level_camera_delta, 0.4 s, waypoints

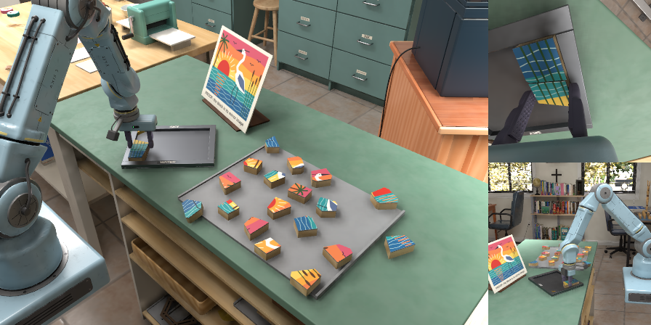R -327 722 1085, 0 100 0, -100 0 0, 48. Base. Camera 754, 0 59 81, 100 1 0

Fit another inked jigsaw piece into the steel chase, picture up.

R502479500500500500493 B500500500
